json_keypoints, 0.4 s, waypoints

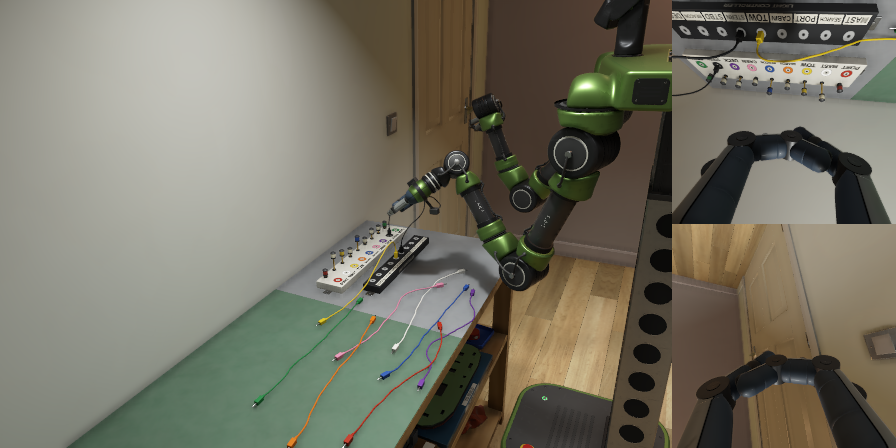R 539 -508 1142, 57 -63 -53, 78 62 9, 0, tips 0 -17 145, 12 -21 97, -12 20 147. L 601 142 1033, 76 -12 -64, 11 99 -5, 0, tips 0 18 145, 12 21 98, -12 -20 146. Base. Camera -52 1500 1624, 50 -78 -39, -85 -52 -7
{"right": {"points": [470.7, -432.2, 1206.2, 530.7, -513.8, 1141.2, 546.3, -501.4, 1143.1], "thumb": [0.0, -17.5, 145.2], "index": [11.5, -21.3, 97.0], "middle": [-11.5, 19.7, 146.6]}, "left": {"points": [510.1, 156.3, 1110.2, 601.9, 152.0, 1032.3, 599.7, 132.1, 1033.4], "thumb": [0.0, 17.6, 145.4], "index": [11.5, 21.2, 97.6], "middle": [-11.5, -19.8, 146.4]}, "base": [0.0, 0.0, 0.000]}

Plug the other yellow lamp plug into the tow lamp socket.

{"right": {"points": [470.6, -432.2, 1206.2, 530.7, -513.9, 1141.2, 546.3, -501.5, 1143.1], "thumb": [0.0, -17.4, 144.9], "index": [11.5, -21.2, 97.0], "middle": [-11.5, 19.4, 146.1]}, "left": {"points": [501.3, 212.3, 1059.6, 611.7, 211.2, 1011.6, 613.1, 192.8, 1019.3], "index": [11.5, 21.4, 97.8], "middle": [-11.5, -19.6, 146.4]}}
